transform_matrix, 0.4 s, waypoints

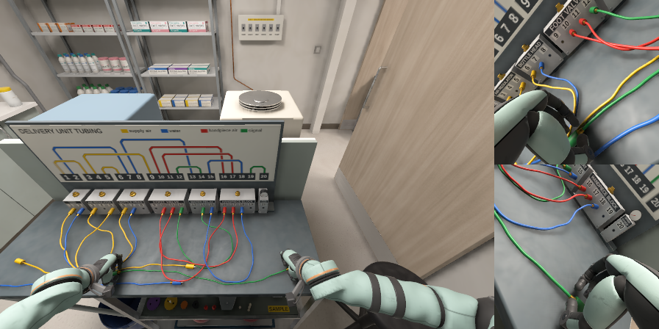R 328 -128 9, 0 0 -100, 95 32 0, 6, tips 14 26 90, 15 53 91, 6 36 62. L 316 405 10, 0 0 -100, -99 -17 0, 6, tips 15 -26 91, 15 -53 92, 6 -36 62. Base. Head 0 38. Camera 92 1 641, 77 0 -64, 0 -100 0
right matrix: -0.323 0.946 -0.001 0.328 0.946 0.323 -0.001 -0.128 0.000 -0.001 -1.000 0.009; gripper: 0.006; thumb: 0.014 0.026 0.090; index: 0.015 0.053 0.091; middle: 0.006 0.036 0.062
left matrix: 0.168 -0.986 0.001 0.316 -0.986 -0.168 -0.004 0.405 0.004 0.000 -1.000 0.010; gripper: 0.006; thumb: 0.015 -0.026 0.091; index: 0.015 -0.053 0.092; middle: 0.006 -0.036 0.062
base: 0.000 0.000 0.000
head: 0.000 0.662

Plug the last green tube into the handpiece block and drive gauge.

right matrix: -0.323 0.946 0.000 0.328 0.946 0.323 0.000 -0.129 0.000 0.000 -1.000 0.000; gripper: 0.007; thumb: 0.015 0.026 0.090; index: 0.015 0.052 0.091
left matrix: 0.168 -0.986 0.001 0.316 -0.986 -0.168 -0.004 0.404 0.004 -0.001 -1.000 0.001; index: 0.015 -0.052 0.092; middle: 0.006 -0.037 0.062
head: -0.001 0.660
